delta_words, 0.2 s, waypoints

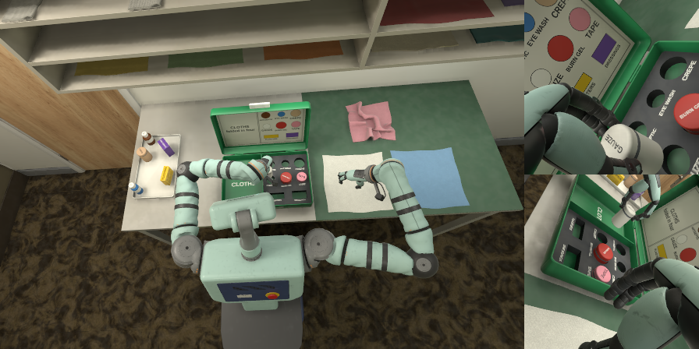R 267 1028 390, 0 100 0, -91 0 42, 48, tips 13 9 104, 18 69 106, 3 70 105. L -52 1065 478, -1 100 0, -30 0 -95, 30, tips 14 -17 104, 18 -59 105, 4 -59 105. Base. Camera 1209, -7 92 39, 100 7 0

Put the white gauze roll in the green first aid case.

R right 0 open 1t500500500i500500500m500500500 L right 6 down 12 away 1 cw 1 close 15t501486497i499509498m500506498
